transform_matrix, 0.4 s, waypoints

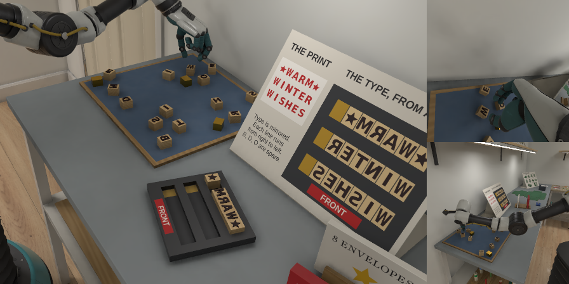R 600 -505 77, 0 0 -100, 20 -98 0, 29, tips 15 25 125, 24 69 126, 7 69 126, -10 40 66, -22 39 59. Base. Camera -462 -930 635, 76 25 -60, 35 -93 6
matrix: 0.980 0.201 0.002 0.600 0.201 -0.980 0.000 -0.505 0.002 0.001 -1.000 0.077; gripper: 0.029; thumb: 0.015 0.025 0.125; index: 0.024 0.069 0.126; middle: 0.007 0.069 0.126; ring: -0.010 0.040 0.066; little: -0.022 0.039 0.059
base: 0.000 0.000 0.000

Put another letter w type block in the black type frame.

matrix: 0.980 0.201 0.002 0.609 0.201 -0.980 0.000 -0.496 0.002 0.001 -1.000 0.035; thumb: 0.015 0.025 0.124; index: 0.024 0.068 0.126; middle: 0.007 0.069 0.125
base: 0.000 0.000 0.001
